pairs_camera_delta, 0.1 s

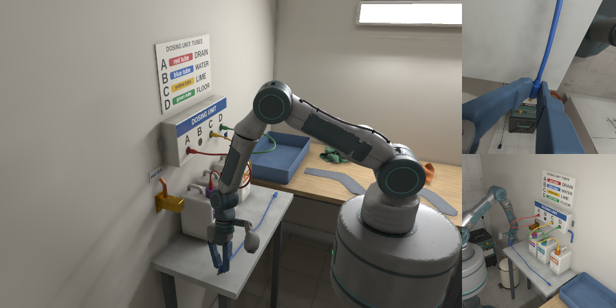R -23 397 1168, 0 99 15, 88 7 -48, 14. Base. Camera 1712, -1 -90 -43

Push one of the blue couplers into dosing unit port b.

position x=-18 y=-16 z=-52 rotation rx=+2.8 ry=+5.8 rz=+1.6 grip=-14 | base forward=+0 left=+0 turn_left=+0.0
